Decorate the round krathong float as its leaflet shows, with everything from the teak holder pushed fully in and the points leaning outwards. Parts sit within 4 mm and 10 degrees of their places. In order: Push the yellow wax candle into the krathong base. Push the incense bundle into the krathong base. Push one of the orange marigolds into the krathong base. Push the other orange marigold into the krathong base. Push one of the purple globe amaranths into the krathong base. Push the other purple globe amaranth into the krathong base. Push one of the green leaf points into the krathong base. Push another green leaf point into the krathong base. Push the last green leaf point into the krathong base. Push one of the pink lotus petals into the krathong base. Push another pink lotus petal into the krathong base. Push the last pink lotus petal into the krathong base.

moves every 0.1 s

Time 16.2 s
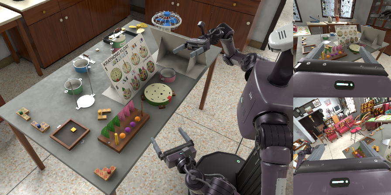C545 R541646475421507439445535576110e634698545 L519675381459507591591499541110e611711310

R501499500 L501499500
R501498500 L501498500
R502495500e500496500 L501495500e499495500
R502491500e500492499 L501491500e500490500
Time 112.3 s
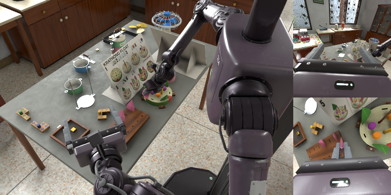C545 R500715479454586522579529554010e571612517 L462606346458507591591499542110e555642276

R547486527500515500500
R545489529500515500500
R545493532500515499500
R543496535501514499500
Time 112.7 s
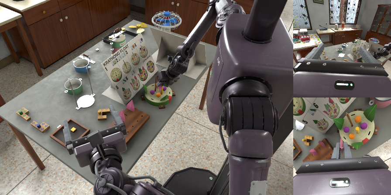C545 R520710492461587532590528534010e587601519 L462606346458507591591499542110e555642276

R540503536501514500500
R538512536500514500500
R531523533500514500500
R523532527500515500500
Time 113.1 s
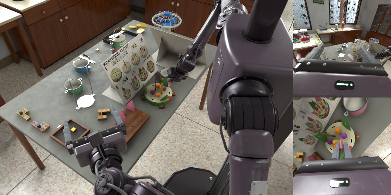C545 R535718508469586540595528514010e594596519 L463606346458507591591499542110e555642276

R514535517500515500500
R508533509500514499500
R504527503500510499500
R502520500500506500500e481515499
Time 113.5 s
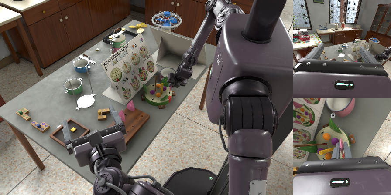C545 R538732511477587544596527496010e586606519 L462606346458507591591499542110e554642276

R502510499500503500500e488508499
hold
hold
hold
hold
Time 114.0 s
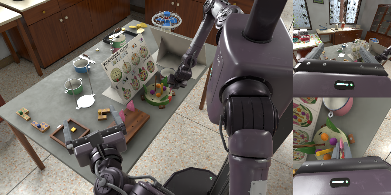C545 R538733511478587545596527495010e583608519 L462606346458507591591499542110e555642276

hold
R500500499
hold
R501499499
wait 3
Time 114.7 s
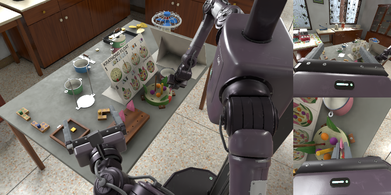C545 R538733511478587545596527495010e583608519 L462606346458507591591499542110e555642276

R501501500
R501503500
R501505500
R501506500
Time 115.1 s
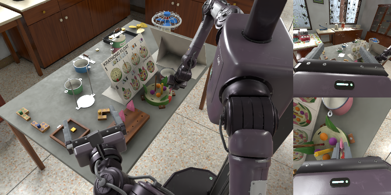C545 R538735511478587545596527495010e582609518 L462606346458507591591499542110e555642276

R501508499
R501510499
R501510500
R501509500
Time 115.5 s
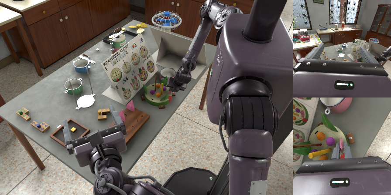C545 R538740511478587545596527495010e580612518 L462606346458507591591499542110e555642276

R501505499
hold
R500501500
hold
R500501500500500500515
hold
